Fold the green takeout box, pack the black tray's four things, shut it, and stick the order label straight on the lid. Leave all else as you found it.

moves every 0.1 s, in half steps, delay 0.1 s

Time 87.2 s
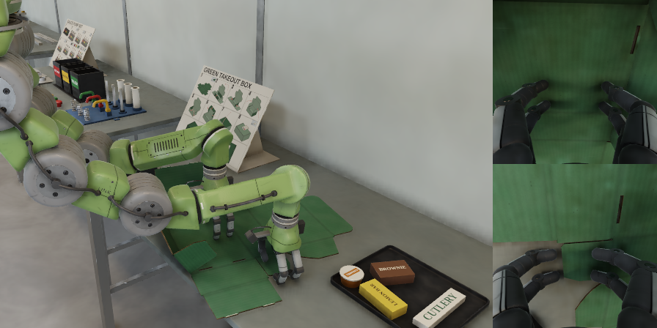C525 R515683486494599514462484591046t518469630i518531631m482531631r482469631e447619451 L477679528501600500461500592080t518548647i518452647m482452647r482548647e401626526

Lr500492501
Rr500499500
R504506502
R505506504
Lm500501500r500492502
R504506502
Li500497501
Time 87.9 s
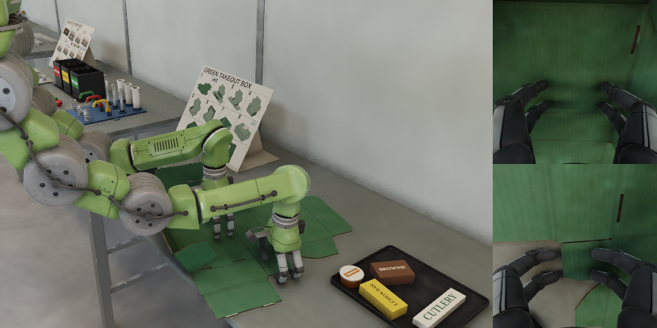C525 R515683486494599514462485591045t518469630i518531631m482531631r482469630e448619451 L477679528501600500461501592080t518548647i518452647m482452647r482548646e401626526

hold
R500506507
R496506515
R495506521t500500501
R496504518
R499496513505500504500
R500488510512500506500 Li500497502
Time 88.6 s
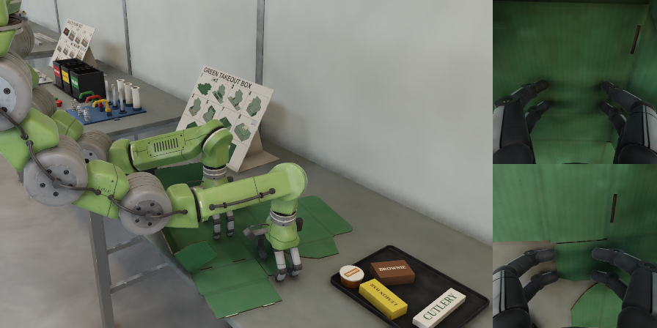C525 R514683488495599514462485591048t519467631i518531631m482531631r482467631e447619452 L477679528501600500461500592080t518548647i518452646m482452646r482549646e400626526

R500474510519500509500t500504499 L494538502r500491503
R498464511521500509500t500505499r500503500 Lm500499501
R498464514521500509500t500507498r500505499
R496468518521500509500t500507498r500505499 Lm500499500r500490502
R497476520517500507500t500508498r500506499
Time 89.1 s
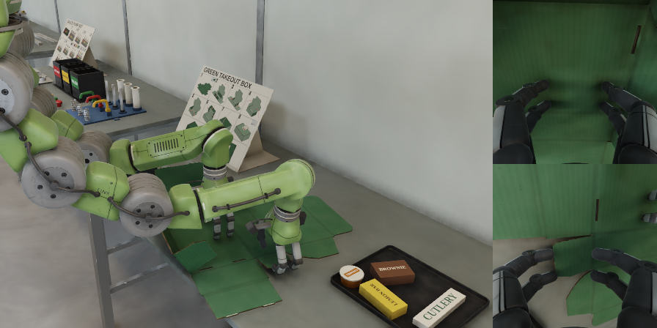C525 R514675489489595528463470588050t518465632i518531631m482531631r482466631e448618449 L477679528501600500461500592079t518548647i518453647m482453647r482550647e401626526

R496488518512500506500t500508498 Li500495502
Rt500508498r500505499 Lr500489501
R498506514 Li500494501
Lr500489501
Rr500501502 Lr500489501
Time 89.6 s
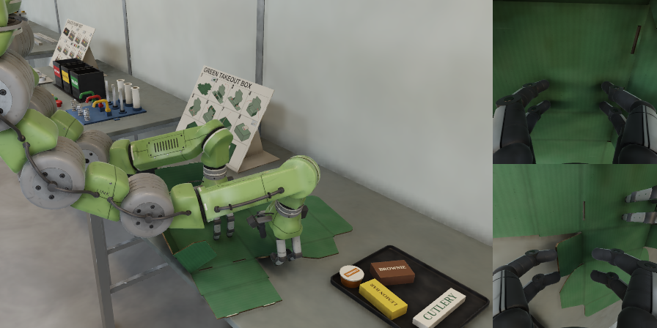C525 R513670491486592536464462585045t519470629i518531631m482531631r482471629e449617448 L477679528501600500461500592079t518548647i518453647m482452647r482549647e401626526

Rt500504501
R500512510r500499503 Lm500501500r500489501
R505522497496500501500t499503502
R514536475486498498500r500498503
R516552474481498494500
